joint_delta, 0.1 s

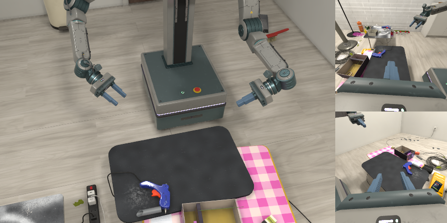R joints -17 49 90 -61 42 -91, 484 -432 596, 64 63 -44, 72 -70 5, 52. L joints 33 0 60 64 -90 89, 676 48 645, 3 -90 -44, -100 0 -6, 0. Torso joints 572. Camera 1501 -468 1619, -65 16 -74, 24 97 0

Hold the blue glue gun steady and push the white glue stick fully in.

R646458462310620652500 L526458507414465525500
